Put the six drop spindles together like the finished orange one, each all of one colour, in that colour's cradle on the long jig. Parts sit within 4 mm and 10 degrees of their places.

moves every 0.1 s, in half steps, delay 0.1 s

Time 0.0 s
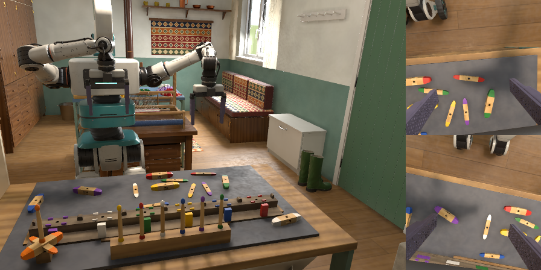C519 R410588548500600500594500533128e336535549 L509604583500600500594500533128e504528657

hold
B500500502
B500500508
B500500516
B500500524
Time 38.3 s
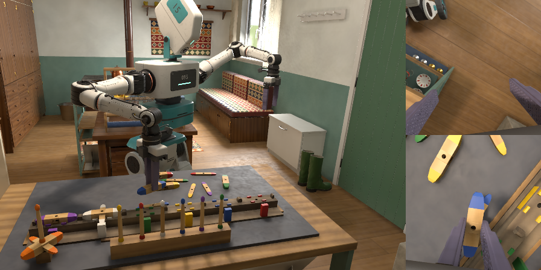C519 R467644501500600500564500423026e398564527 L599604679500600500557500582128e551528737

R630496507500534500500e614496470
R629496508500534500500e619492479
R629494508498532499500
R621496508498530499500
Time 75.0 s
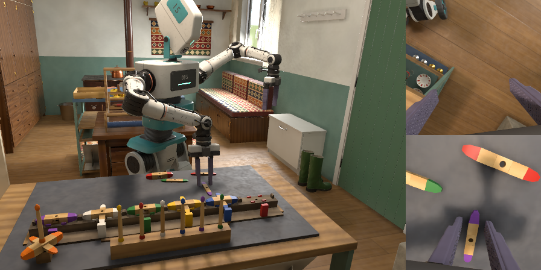C519 R509662543506598480596500529032e442570525 L599604679500600500557500582128e551528737

hold
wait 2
R500492500
R500476500e498484499
R494454498e488470495
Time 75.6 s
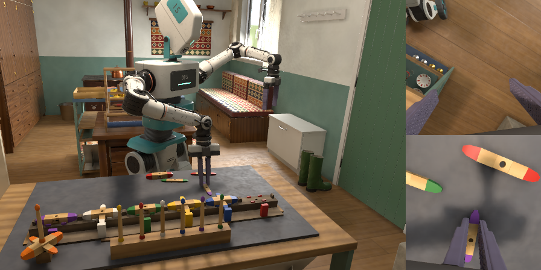C519 R509661543506598480596500529017e442570525 L599604679500600500557500582128e551528737

R485436493
R462442484
R431466471
R405488457500502500500
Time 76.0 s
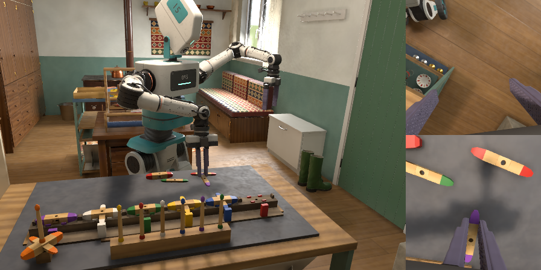C519 R505650542506598480596500529017e435564523 L599604679500600500557500582128e551528737

R389496449
R383498447
R382500448
R382500448
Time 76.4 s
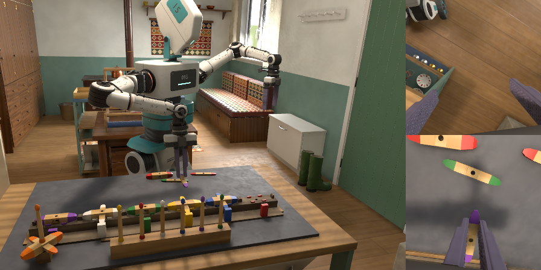C519 R478648530507598480596499528017e399564527 L599604679500600500557500582128e551528737

R380500447
R380500447
R382498448e395506582
R383498447e408512585
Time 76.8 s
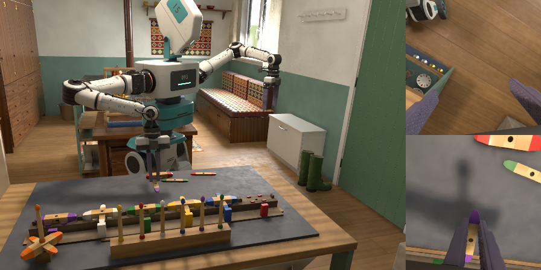C519 R455648520506598481596499528017e378565538 L599604679500600500557500582128e551528737

R383500447e421510585
R380500447e439506579
R380498447e450498573
R383498447e466502560
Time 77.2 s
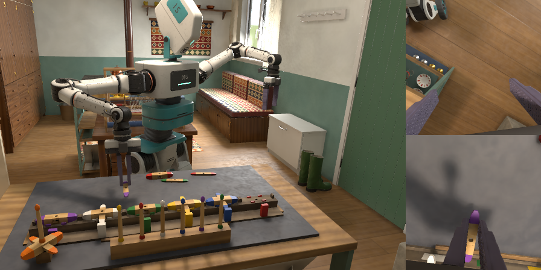C519 R426647507506598481596499528017e358566561 L599604679500600500557500582128e551528737

R383498447
R383500447
R382500448499502502500e487504528
R393500450e492510519
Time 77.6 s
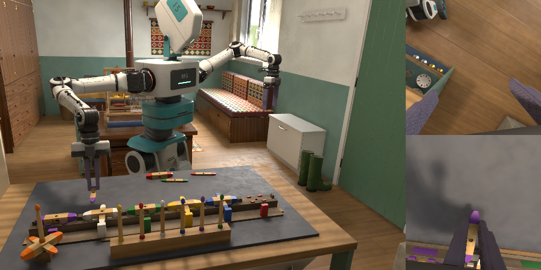C519 R400647496506598481596499527017e353567570 L599604679500600500557500582128e552528737

R414506454
R444514458
R476524467
R495520478
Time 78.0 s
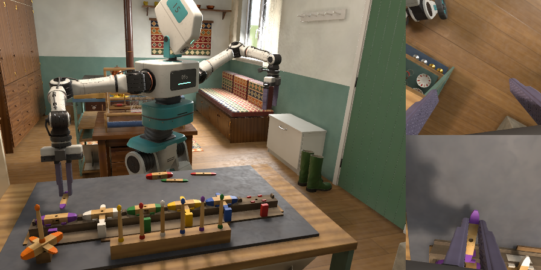C519 R383649486506598481596499527017e354568568 L599604679500600500557500582128e551528737

hold
hold
hold
hold
